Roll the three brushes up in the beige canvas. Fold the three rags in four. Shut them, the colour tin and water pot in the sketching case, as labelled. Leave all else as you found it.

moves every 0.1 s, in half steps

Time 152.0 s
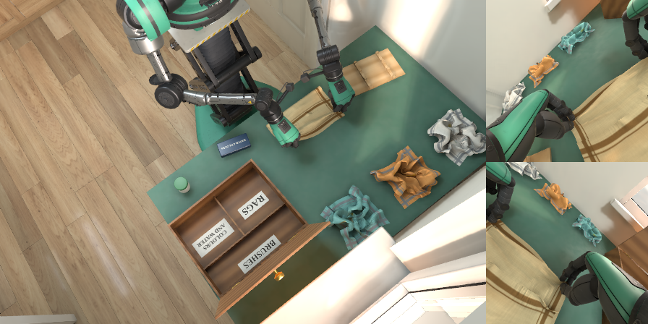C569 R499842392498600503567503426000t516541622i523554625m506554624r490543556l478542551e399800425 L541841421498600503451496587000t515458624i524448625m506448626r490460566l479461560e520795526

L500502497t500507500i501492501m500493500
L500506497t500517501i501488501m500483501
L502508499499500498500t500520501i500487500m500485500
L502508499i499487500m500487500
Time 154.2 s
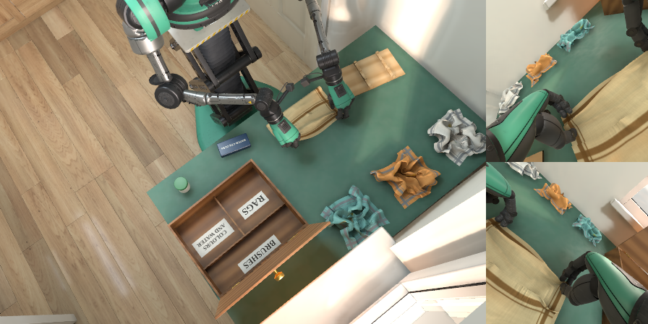C569 R499842392498600503567503426000t516541622i523554625m506554624r490543556l478542551e399800425 L541847420499600501451499587027t515473624i524430625m507431625r490460566l479461560e518796526

Lt500497500i500503500m500502500r500500499l500500499
Lt500494499i500505499m500503499r500499498l500500498
Lt500499500i500505500m500503500r500500501l500500501
L498502501t500499500i500503500m500501500r500500501l500500501
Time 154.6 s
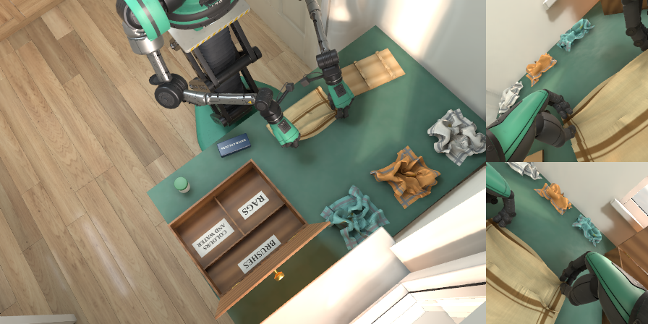C569 R499842392498600503567503426000t516541622i523554625m506554624r490543556l478542551e399800425 L541847420499600501451499587019t516468623i524432625m507435624r490459564l479461558e518796526

Lt499503501m500500501
L498502504t500501500i500502499
Lt500496499i499505499m500503499r500500499l500500499
Lt500501500i500503500m500501500r500500501l501500500
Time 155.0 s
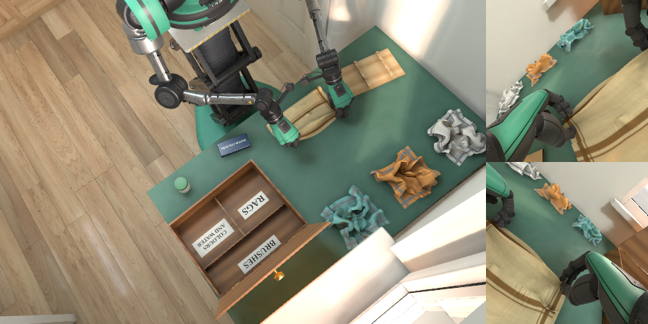C569 R499842392498600503567503426000t516541622i523554625m506554624r490543556l478542551e399800425 L541847421499600501451499587022t515470624i524432626m507435625r490460566l478461560e518796526

L498502501t500497499i499503499m500502499r500500499
Lt500494499i499505499m500503500r500500498l500499498
Lt501490497i499506498m499504498r500500497l501500497
Lt501492498r500500497
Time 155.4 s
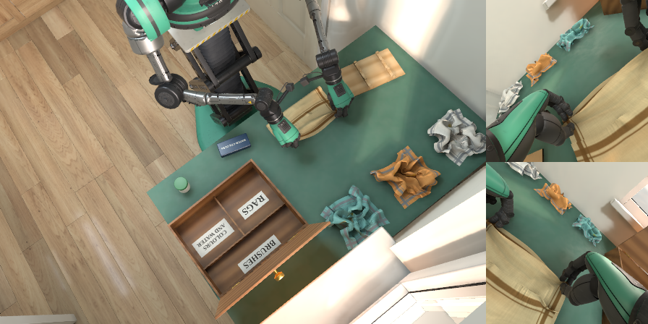C569 R499842392498600503567503426000t516541622i523554625m506554624r490543556l478542551e399800425 L541848421499600501451499587009t516462622i523437625m506439624r490460563l479461557e518796526

Lt501495499i500505499m500503499r500500497l501500498
L498500501m500501500r500500497l500500498
Lm500501500r500500497l500500498
L500498503t500498500i500503500m500501500r500500497l500500498
